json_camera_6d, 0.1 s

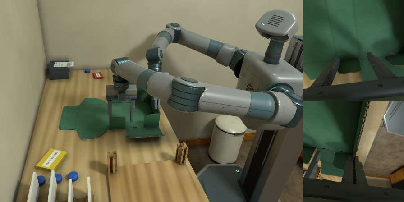R 27 28 1213, 5 99 -16, 98 -2 18, 3. L -138 83 1153, -7 86 51, 98 -3 18, 84. Base. Camera 711, 7 -86 -51
{"right": {"position": [0.027, 0.028, 1.213], "rotation": [-0.174, 0.163, 0.971, 0.983, -0.022, 0.180], "gripper": 0.003}, "left": {"position": [-0.138, 0.083, 1.153], "rotation": [-0.175, -0.511, 0.841, 0.982, -0.034, 0.184], "gripper": 0.084}, "base": [0.000, 0.000, 0.000]}

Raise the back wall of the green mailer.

{"right": {"position": [0.027, 0.029, 1.214], "rotation": [-0.168, 0.163, 0.972, 0.984, -0.028, 0.174], "gripper": 0.000}, "left": {"position": [-0.157, 0.086, 1.136], "rotation": [-0.175, -0.511, 0.841, 0.982, -0.028, 0.188], "gripper": 0.084}, "base": [0.000, 0.000, 0.000]}
